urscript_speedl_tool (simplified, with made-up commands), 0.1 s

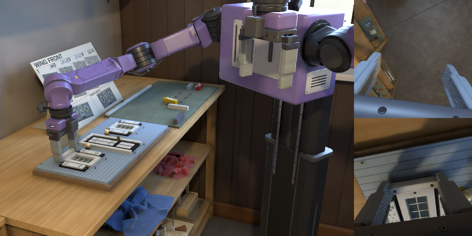R -356 554 1099, 0 100 0, 36 0 93, 69. L 169 204 731, 0 100 0, 55 0 -83, 94. Base. Camera 600, 0 37 93, 100 1 0

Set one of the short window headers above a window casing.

right: speedl(in_tool([0.000, -0.001, 0.010, 0.00, 0.00, 0.00]), a=5)
right: rq_move(40)
left: speedl(in_tool([0.000, 0.000, 0.000, 0.00, 0.00, 0.00]), a=5)
left: rq_move(0)
set_base([0.000, 0.000, 0.00])
